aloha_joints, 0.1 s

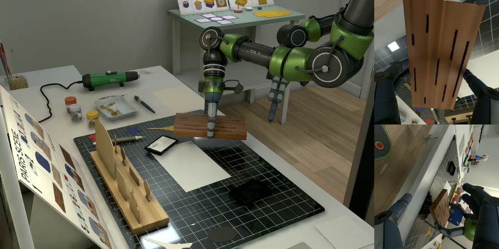R joints -20 -41 121 11 -66 -58, 245 -46 101, 28 79 -55, 6 55 83, 100, tips 0 -59 146, 12 58 147, -12 58 147. L joints -38 9 84 -33 -113 -60, 436 11 73, 4 -4 -100, 1 100 -4, 97, tips 0 58 145, 12 -56 147, -12 -56 147. Torso joints 702. Base. Camera 466 1067 634, 3 -88 -47, -100 -4 0
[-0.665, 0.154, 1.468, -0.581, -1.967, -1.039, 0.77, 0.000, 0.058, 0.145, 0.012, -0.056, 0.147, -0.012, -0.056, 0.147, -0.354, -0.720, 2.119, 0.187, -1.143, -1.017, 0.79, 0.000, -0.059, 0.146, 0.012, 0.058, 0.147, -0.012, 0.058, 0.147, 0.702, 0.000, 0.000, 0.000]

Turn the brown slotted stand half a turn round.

[-0.697, 0.097, 1.528, -0.669, -1.849, -1.319, 0.65, 0.000, 0.024, 0.143, 0.012, -0.026, 0.146, -0.012, -0.027, 0.146, -0.356, -0.720, 2.119, 0.186, -1.142, -1.014, 0.80, 0.000, -0.059, 0.146, 0.012, 0.058, 0.146, -0.012, 0.058, 0.147, 0.702, 0.000, 0.000, 0.000]
